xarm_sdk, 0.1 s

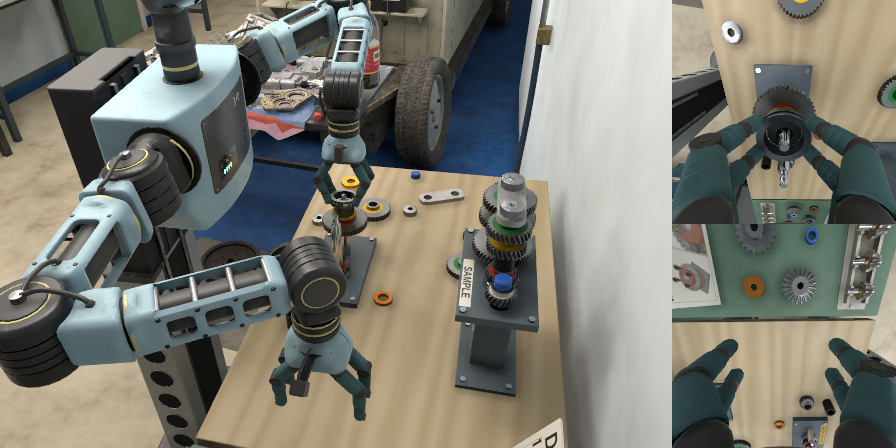R 362 -390 165, 0 0 -100, -100 5 0, 94, tips 19 -56 131, 19 55 131, -19 55 132, -19 -55 131. L 303 96 163, -1 -14 -99, 100 -5 0, 39, tips 19 27 130, 19 -28 131, -19 -29 131, -19 28 131. Base. Camera 506 -870 828, -18 78 -60, 98 19 -5
right.set_servo_cartesian([362.4, -390.0, 164.9, 179.8, 0.0, -92.8])
right.set_gripper_position(716)
right.move_thumb(18.6, -55.6, 130.9)
right.move_index(18.6, 54.7, 131.4)
right.move_middle(-18.6, 55.3, 131.6)
right.move_ring(-18.6, -55.0, 131.3)
left.set_servo_cartesian([302.6, 96.4, 163.1, 180.0, 7.9, 87.2])
left.set_gripper_position(296)
left.move_thumb(19.4, 27.1, 130.0)
left.move_index(18.6, -28.0, 130.7)
left.move_middle(-18.6, -28.6, 130.6)
left.move_ring(-18.6, 28.2, 130.8)
base.move(0.0, 0.0, 0.0)

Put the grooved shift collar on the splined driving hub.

right.set_gripper_position(718)
right.move_thumb(18.6, -55.4, 130.9)
right.move_index(18.6, 54.6, 131.4)
right.move_middle(-18.6, 55.2, 131.5)
right.move_ring(-18.6, -55.8, 131.2)
left.set_servo_cartesian([302.3, 94.2, 159.8, 180.0, 7.9, 87.2])
left.set_gripper_position(182)
left.move_thumb(18.4, 3.8, 122.7)
left.move_index(19.6, 11.0, 111.7)
left.move_middle(-17.6, 9.4, 112.6)
left.move_ring(-17.6, -9.8, 112.8)
